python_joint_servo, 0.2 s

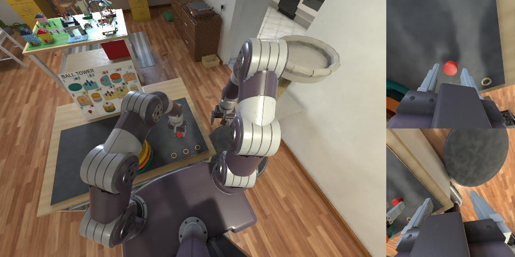R joints 24 14 28 114 0 23 0, 345 -317 921, 0 0 -100, -41 -91 0, 94. L joints -37 43 27 78 1 32 1, 410 -81 834, -1 0 -100, -59 -81 1, 54. Torso joints 711. Base. Camera 5 -25 1570, 48 -17 -86, -34 -94 0
right.servo_j([0.421, 0.250, 0.495, 1.993, -0.001, 0.403, -0.001])
right.gripper.move(0.094)
left.servo_j([-0.654, 0.752, 0.478, 1.355, 0.011, 0.561, 0.014])
left.gripper.move(0.054)
torso.move(0.711)
base.move(0.000, 0.000, 0.000)

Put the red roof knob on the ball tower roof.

left.servo_j([-0.655, 0.788, 0.487, 1.336, 0.011, 0.533, 0.014])
